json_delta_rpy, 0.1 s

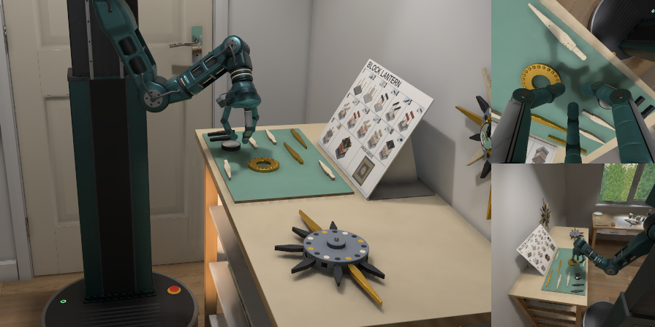R 232 360 86, 0 0 -100, -99 -12 0, 28, tips 0 -23 153, 19 11 152, -20 11 152. Base. Camera 1963 -36 742, -90 21 -39, 22 98 2

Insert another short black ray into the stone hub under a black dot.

{"arm": {"position": {"x": -2.2, "y": 2.6, "z": -2.1}, "rotation": {"roll": 1.4, "pitch": 0.7, "yaw": -2.5}}}
